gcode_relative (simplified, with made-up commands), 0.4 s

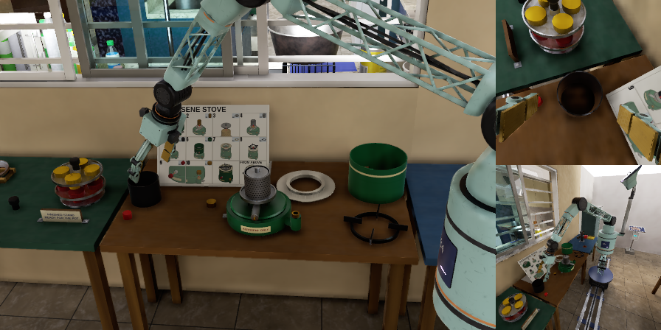R 993 -497 145, 39 -20 -90, -46 -89 0, 144. Base. Camera 439 1021 1041, 13 -86 -50, -99 -12 -5

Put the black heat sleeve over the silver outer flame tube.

G91 G1 X12.0 Y-8.3 Z-26.2
